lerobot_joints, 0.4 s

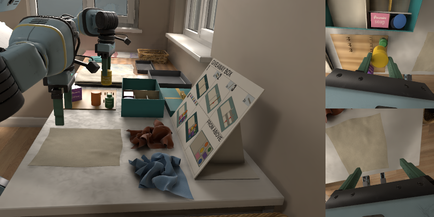R joints 139 43 -82 125 108 -98 84, 402 -158 150, 0 0 -100, 0 -100 0, 110. L joints 144 55 -91 107 105 -100 43, 493 282 161, -1 0 -100, -19 -98 0, 44. Torso joints 263. Base. Camera 552 -887 444, 15 92 -35, 99 -14 7
{"right_j1.pos": 139.1, "right_j2.pos": 42.9, "right_j3.pos": -81.7, "right_j4.pos": 125.2, "right_j5.pos": 108.1, "right_j6.pos": -98.3, "right_j7.pos": 84.5, "right_grip.pos": 100, "left_j1.pos": 144.4, "left_j2.pos": 54.9, "left_j3.pos": -91.2, "left_j4.pos": 107.3, "left_j5.pos": 105.1, "left_j6.pos": -100.4, "left_j7.pos": 42.5, "left_grip.pos": 40, "t1.pos": 263.2, "forward.pos": 0.0, "left.pos": 0.0, "turn_left.pos": 0.0}

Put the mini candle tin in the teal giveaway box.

{"right_j1.pos": 138.9, "right_j2.pos": 42.9, "right_j3.pos": -81.8, "right_j4.pos": 125.3, "right_j5.pos": 107.9, "right_j6.pos": -98.1, "right_j7.pos": 84.4, "right_grip.pos": 100, "left_j1.pos": 142.2, "left_j2.pos": 44.9, "left_j3.pos": -93.0, "left_j4.pos": 86.4, "left_j5.pos": 101.5, "left_j6.pos": -99.2, "left_j7.pos": 37.0, "left_grip.pos": 38, "t1.pos": 264.8, "forward.pos": 0.1, "left.pos": 0.0, "turn_left.pos": 0.0}
